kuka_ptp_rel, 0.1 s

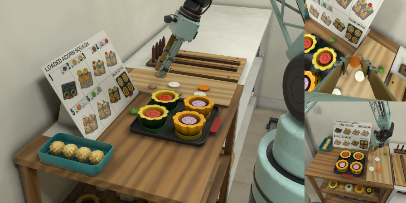R joints 81 47 104 48 35 -125, 294 -765 113, 43 0 -90, 4 -100 2, 48. Torso joints 228. Base. Camera 424 618 713, -6 -88 -48, -100 7 0

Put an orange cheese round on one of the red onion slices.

PTP_REL {A1 0.95, A2 -1.03, A3 2.71, A4 1.38, A5 -0.80, A6 -2.68}
GRIP(45.8)
